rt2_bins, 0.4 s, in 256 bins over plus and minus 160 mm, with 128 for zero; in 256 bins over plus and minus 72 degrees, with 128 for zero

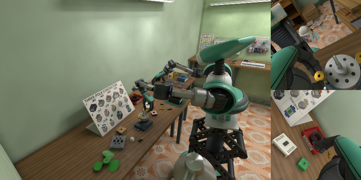R 494 -170 1007, 1 0 -100, 94 34 0, 88, tips 15 -5 125, 24 98 125, 7 98 126, -10 40 66, -21 39 59. L 486 129 919, 4 18 -98, 99 -16 1, 16, tips 15 -30 124, 23 -63 125, 7 -61 124, -10 -43 55, -22 -42 51. Base. Camera 112 1028 1578, 42 -79 -44, -89 -45 -4

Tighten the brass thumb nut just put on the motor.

0 128 128 128 128 128 128 21 128 128 128 128 128 128 128 128 128 128 128 128 128 128 128 128 128 128 125 121 169 199 128 137 130 129 122 129 128 124 128 128 128 128 128 128 128 128 128 128
